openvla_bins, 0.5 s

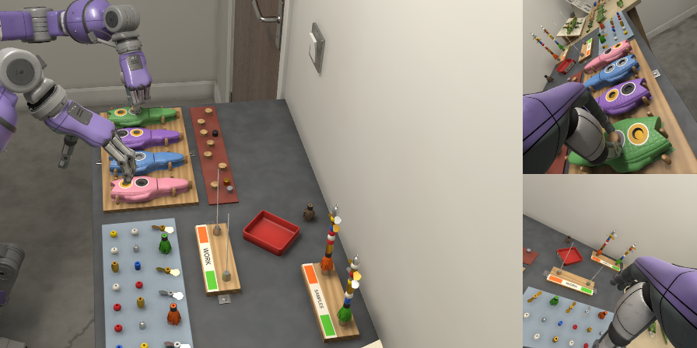R -289 -15 1207, -6 76 65, 100 9 -2, 96, tips 15 -12 123, 21 106 124, 4 106 125, -13 107 122. L -326 -174 1767, -6 76 65, -44 -60 66, 6, tips 16 -32 124, 16 -62 126, 7 -44 63, -11 -43 56. Base. Camera 1088, 6 -76 -65

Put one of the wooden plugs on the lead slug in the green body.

128 128 128 128 128 128 255 128 128 128 128 128 128 128 128 128 128 128 128 128 128 128 128 128 128 40 128 136 129 128 119 129 128 128 130 128 129 130 128 128 128
